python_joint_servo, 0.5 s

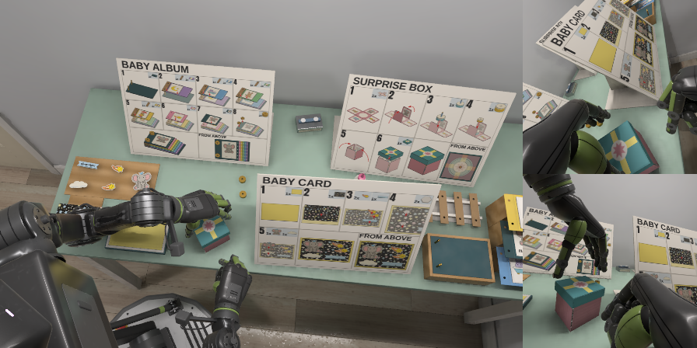R joints 34 35 -80 116 -9 -26 83, 354 79 69, 6 66 -75, 78 44 45, 0, tips 21 44 80, 18 47 124, 6 44 75, -10 40 66, -22 38 59. L joints 4 19 -16 141 8 -102 27, 365 174 118, 1 -4 -100, -100 -1 -1, 95, tips 15 8 124, 21 -101 126, 4 -102 125, -12 -103 122, -28 -102 104. Torso joints 456. Base. Camera 328 -180 1147, 20 37 -91, 88 -47 0
right.servo_j([0.586, 0.615, -1.392, 2.016, -0.164, -0.449, 1.457])
right.gripper.move(0.000)
right.move_thumb(0.021, 0.044, 0.080)
right.move_index(0.018, 0.047, 0.124)
right.move_middle(0.006, 0.044, 0.075)
right.move_ring(-0.010, 0.040, 0.066)
right.move_little(-0.022, 0.038, 0.059)
left.servo_j([0.064, 0.335, -0.273, 2.462, 0.145, -1.788, 0.478])
left.gripper.move(0.095)
left.move_thumb(0.015, 0.008, 0.124)
left.move_index(0.021, -0.101, 0.126)
left.move_middle(0.004, -0.102, 0.125)
left.move_ring(-0.012, -0.103, 0.122)
left.move_little(-0.028, -0.102, 0.104)
torso.move(0.456)
base.move(0.000, 0.000, 0.000)

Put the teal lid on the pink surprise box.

right.move_index(0.017, 0.048, 0.124)
right.move_middle(0.006, 0.044, 0.074)
right.move_ring(-0.010, 0.040, 0.067)
left.servo_j([0.135, 0.324, -0.258, 2.493, 0.184, -1.887, 0.471])
left.move_thumb(0.015, 0.008, 0.125)
left.move_index(0.021, -0.103, 0.125)
left.move_little(-0.028, -0.102, 0.103)
